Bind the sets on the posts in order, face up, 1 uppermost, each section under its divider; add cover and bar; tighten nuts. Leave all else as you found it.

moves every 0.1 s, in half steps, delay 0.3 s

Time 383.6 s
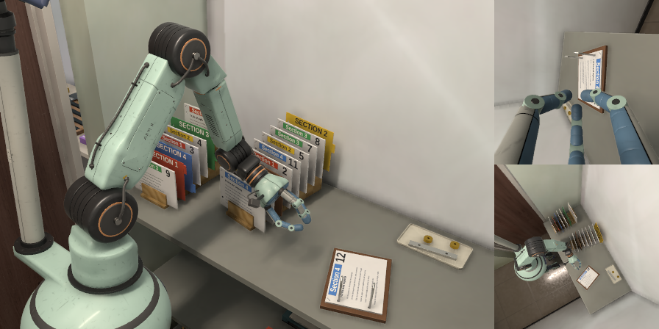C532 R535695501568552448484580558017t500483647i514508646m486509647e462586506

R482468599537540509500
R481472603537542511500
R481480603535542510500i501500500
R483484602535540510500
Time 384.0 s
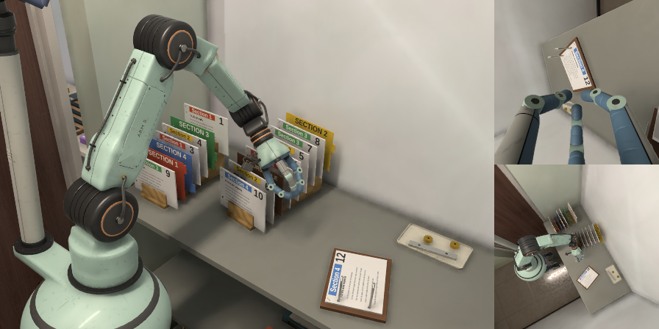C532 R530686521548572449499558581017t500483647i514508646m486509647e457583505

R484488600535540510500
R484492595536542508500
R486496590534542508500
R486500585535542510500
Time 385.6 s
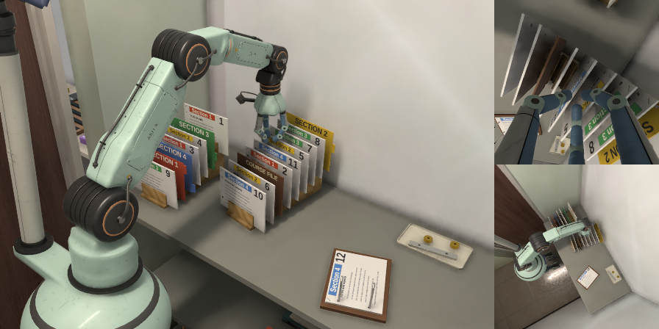C532 R517681582501600501573499569018t500483647i515508646m486509647e464594517

R508544490507502494500
R507542494504502495500
R503530499t500505500i496498500m504497500
R499516502
Rt500505500i496498500m504497500
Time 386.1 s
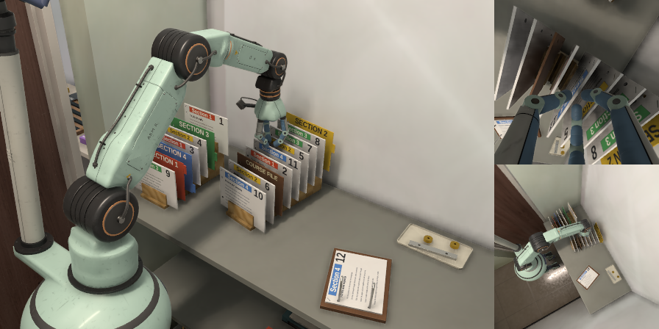C532 R518687580504600504573495568018t500483647i515508646m486509647e464593516

Rt500505500i495498500m505497500
Rt500500499i496498500m501500500
Rt500502499i499499499m502499499
Rt500513493i485491490m517490489
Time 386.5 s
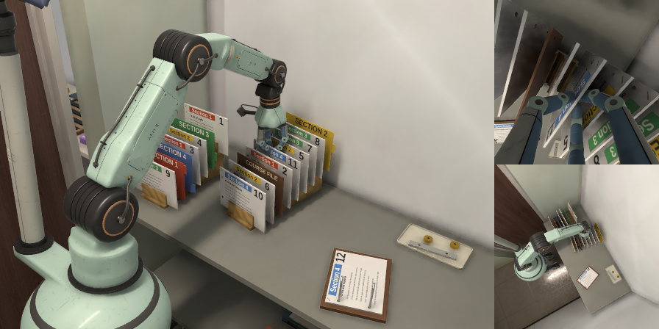C532 R518690581505600504574494567010t500488647i511506647m489507647e464594516

Rt500525485i473484477m529482476
R501498498t500531477i466479466m534479466
R501482498t500530478i468480468m530479469
R498460499i469480469m529479470
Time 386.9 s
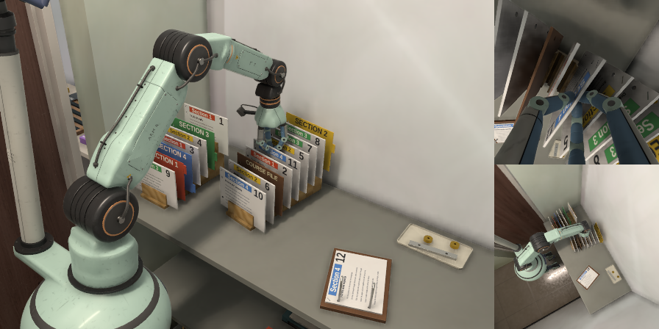C532 R518690581504600504574494567003t500490646i507505646m494505645e464594516

R496438498i470479470
R500426494498498499500
R520426478491496496500i469480468m531480468
R541430463482492490500
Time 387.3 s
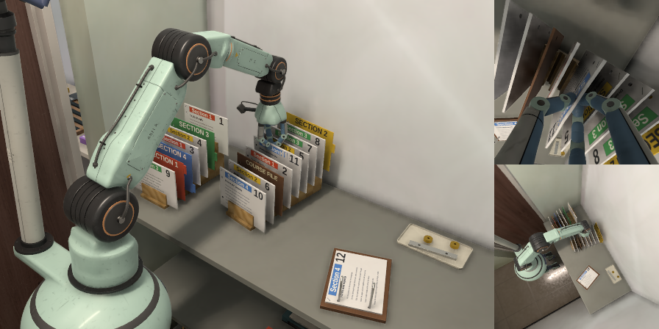C532 R518685580504600504574494567000t500491645i506505644m495505644e463593515

R561438448474488485500
R575446436468484482500
R581454430462478482500
R578464427458474480500
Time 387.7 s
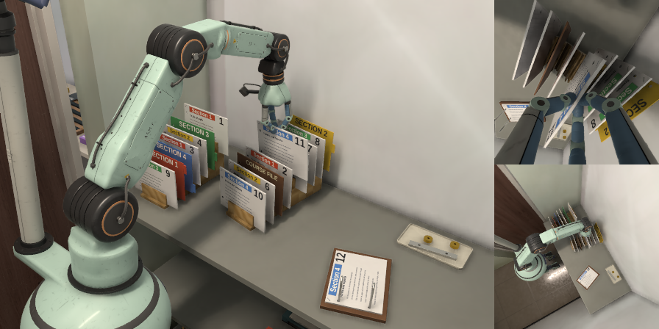C532 R523669576508600498571496570000t500491645i506505644m495505644e462590513

R569478423456472481500
R552490422454472485500
R534502425453470489500
R519512430454468491500
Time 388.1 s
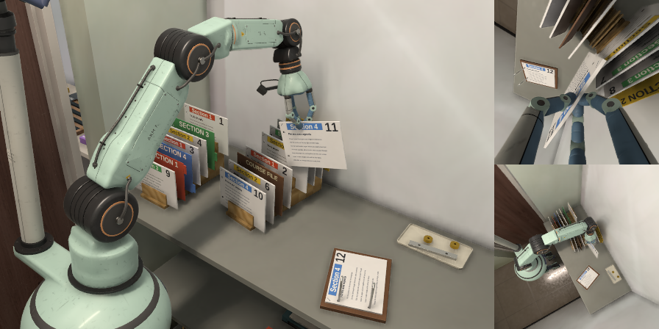C532 R542658558526592472557509582000t500491645i506505644m495505644e466593513

R504524432454466496500
R494532432453466498500
R487540434453468498500
R484544435454468500500
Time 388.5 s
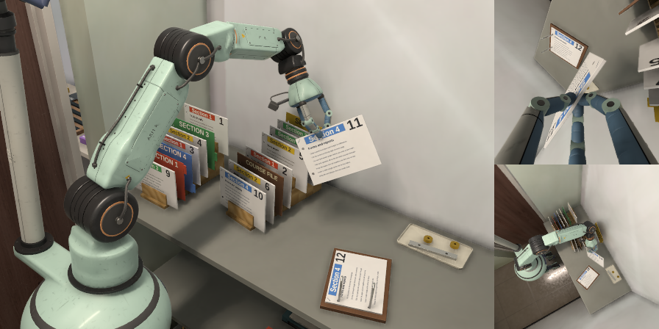C532 R549658543540579453542530586000t500491645i506505644m495505644e465591511

R483546432454468500500
R484546430455468499500
R484548428455468499500
R489550428455470499500
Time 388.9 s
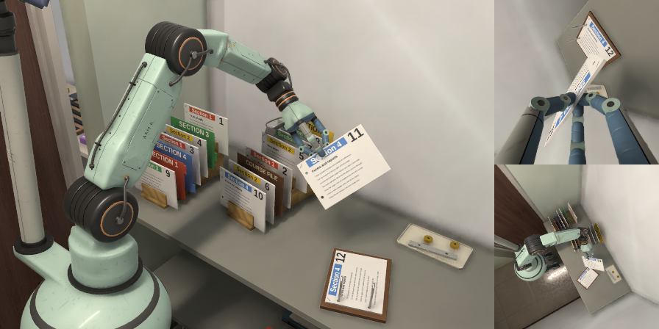C532 R548665528555559441521559578000t500491645i506505644m495505644e462587509

R495550429456470497500
R500548426458470496500
R505548426459470494500
R510548428460470492500
